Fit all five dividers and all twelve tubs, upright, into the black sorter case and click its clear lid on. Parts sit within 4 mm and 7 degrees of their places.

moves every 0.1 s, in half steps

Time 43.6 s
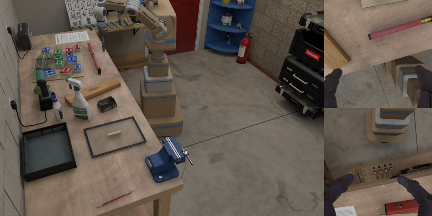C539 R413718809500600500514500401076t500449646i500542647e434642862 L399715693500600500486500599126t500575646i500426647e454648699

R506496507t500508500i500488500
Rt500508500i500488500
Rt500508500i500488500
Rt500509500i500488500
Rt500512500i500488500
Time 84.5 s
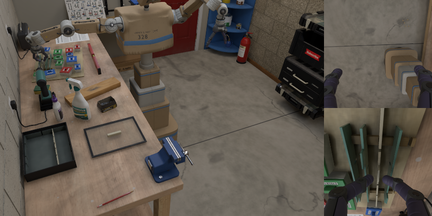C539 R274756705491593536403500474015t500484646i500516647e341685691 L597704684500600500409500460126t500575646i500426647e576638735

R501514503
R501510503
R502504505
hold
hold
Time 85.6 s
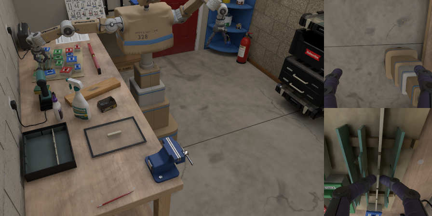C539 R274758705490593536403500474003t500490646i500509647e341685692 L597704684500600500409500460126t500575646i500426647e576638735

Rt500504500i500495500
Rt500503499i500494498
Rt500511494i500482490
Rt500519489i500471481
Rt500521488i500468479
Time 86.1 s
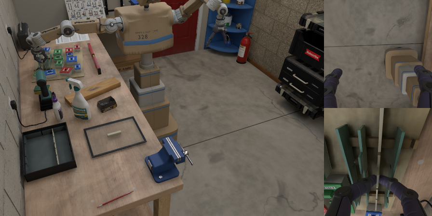C539 R274758705490593536403500474000t500492645i500507646e341685692 L597704684500600500409500460126t500575646i500426647e576638735

R501488503t500521488
R501472503
R503448503
R503424503
R504406501
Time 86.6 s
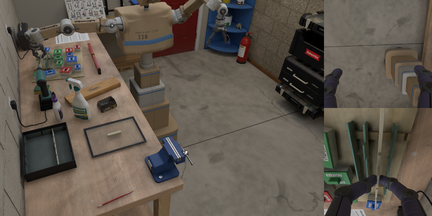C539 R274746705490593536403500474000t500492645i500507646e341683691 L597704684500600500409500460126t500575646i500426647e576638735

R508402496
R516408485500496500500
R532416465499492502500e516470468
R546420444499486502500e525456460
R558418428498484499500e539422459
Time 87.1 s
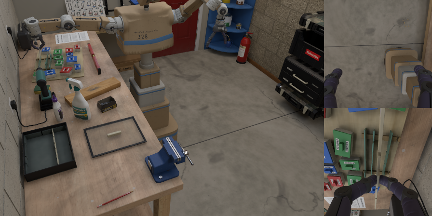C539 R280724696486593535406498467000t500492645i500507646e345673685 L597704684500600500409500460126t500575646i500426647e577637735

R565416422498482499500e552386474
R566412418498480499500e564380481
R566410420497480501500e573392482
R566410420497480501500e577418471
R562418425497482501500e568448465
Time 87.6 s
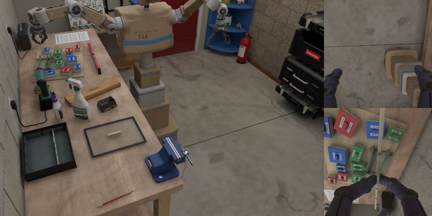C539 R296703674478593531413496451000t500493645i500507646e361647680 L598704684500600500409500460126t500575646i500426647e577637736

R551430436498484499500e557472461
R540442449498488499500e546484468
R528456465498490499500e531496473
R518472481e515504482
R508486495e506506489
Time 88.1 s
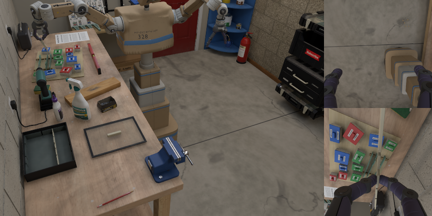C539 R304692664476593528417495444000t500493645i500507646e371642673 L598704684500600500409500460126t500575646i500426647e577637736

Re501504496
hold
hold
hold
B503500500
B506500500
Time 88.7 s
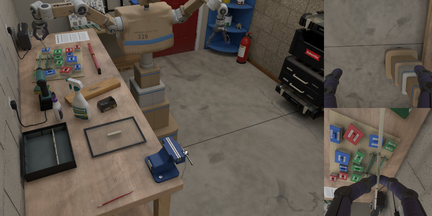C539 R304692663476593528417495444000t500493645i500507646e372642672 L598704684500600500409500460126t500575646i500426647e577637735

B510499500
B514499500
B518499500
B521499500
B524498500
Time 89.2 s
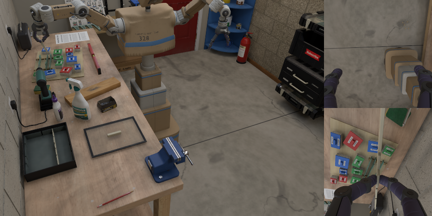C539 R307692655476593528417495444000t500493645i500507646e375643665 L601704676500600500409500460126t500575646i500426647e579637728

B527498500
B531498500
B534498500
B536498500
B539498500
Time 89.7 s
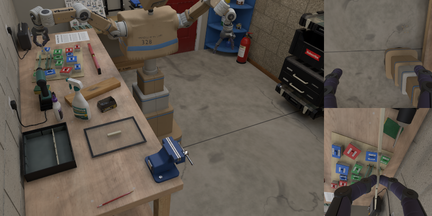C539 R313692639476593528417496444000t500493645i500507646e380642650 L607704660500600500409500460126t500575646i500426647e585637713

B541498500
B543498500
B545498500
B548497501
B550497501
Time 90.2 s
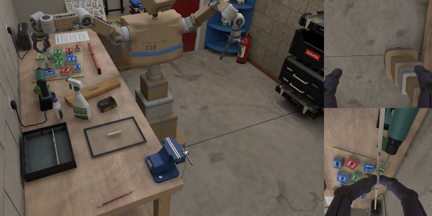C539 R321692617476593528417495444000t500493645i500507646e388642629 L615704639500600500409500459126t500575646i500426647e593637692

B550497500
B552497500
B552497500
B552497500
B552497500
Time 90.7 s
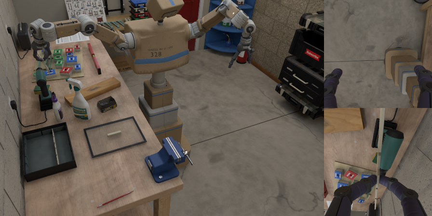C539 R331692593476593528417495444000t500493645i500507646e397642604 L624704614500600500409500459126t500575646i500426647e602637668

B554497500
B553497500
B552497500
B551497501
B551497501
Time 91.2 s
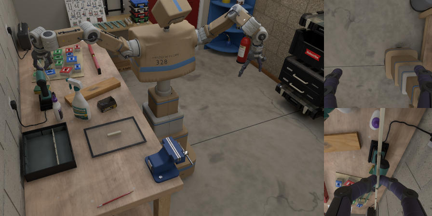C539 R340692568476593528418495444000t500493645i500507646e407642579 L633704589500600500409500459126t500575646i500426647e612637643

B550497500
B548497500
B546498500
B544498500
B541498500
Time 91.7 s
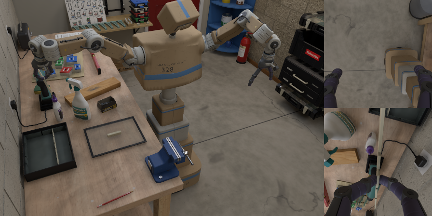C539 R349692545476593528417495444000t500493645i500507646e415642557 L642704567500600500409500459126t500575646i500426647e620637620

B539497500
B536498500
R501498503 B533498500
B531498500
B527498500
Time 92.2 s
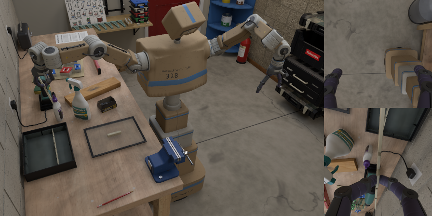C539 R355692529476593528417496444000t500493645i500507646e422642539 L648704550500600500409500459126t500575646i500426647e627637603

B525499500
B522499500
B518499500
B514499501
B511499500
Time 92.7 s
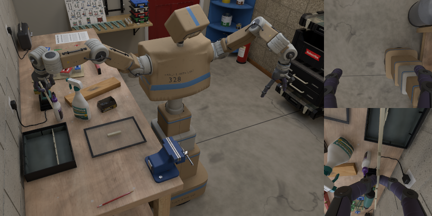C539 R358692520476593528418496444000t500493645i500507646e425642530 L652704542500600500409500459126t500575646i500426647e631637594

B507500500
hold
hold
hold
hold
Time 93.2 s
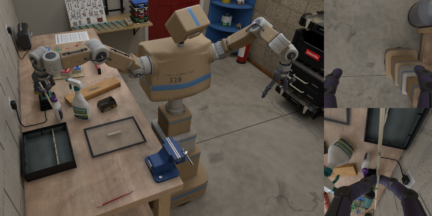C539 R359692519476593528418496444000t500493645i500507646e426642528 L652704541500600500409500459126t500575646i500426647e631637592

hold
hold
hold
hold
R507502498500490500500
R514510492500478500500
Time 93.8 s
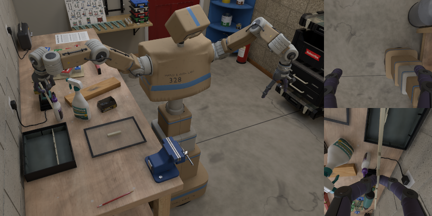C539 R359692518475593527419496442000t500493645i500507646e426642528 L652704541500600500409500459126t500575646i500426647e631637592

R521516484501462498500
R527522480501448498500
R529528472500434500500
R531532467500422500500
R528536465501416498500
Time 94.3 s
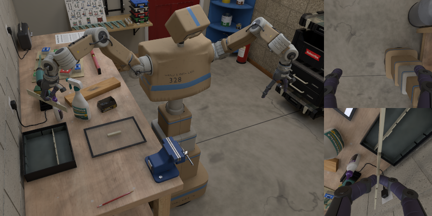C539 R365699511466593514456497410000t500493645i500507646e425632545 L652704541500600500409500459126t500575646i500426647e631637592

R522538468501414498500e462504569
R515538469500416500500e447524564
R508538471500416500500e440538559
R503538475502416501500e448540549
R497538478502414501500e450544543
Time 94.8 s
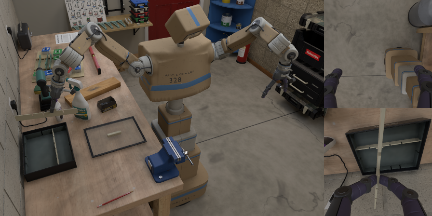C539 R368710502465593488529499404000t500493645i500507646e413637561 L652704541500600500409500459126t500575646i500426647e631637592

R490538479502414501500e456544537
R485538482502416501500
R478538484501416503500
R474538484499416502500
R467540486499412502500
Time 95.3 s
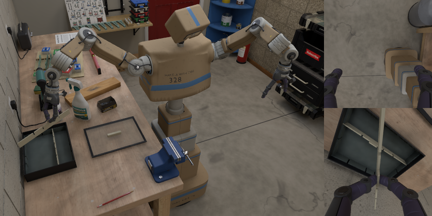C539 R364721496482593469587500451000t500493645i500507646e404647567 L652704541500600500409500459126t500575646i500426647e631637592

R462536488499416504500
R454536492499416504500
R451536493499418504500
R453532494499430504500
R461530496499442504500
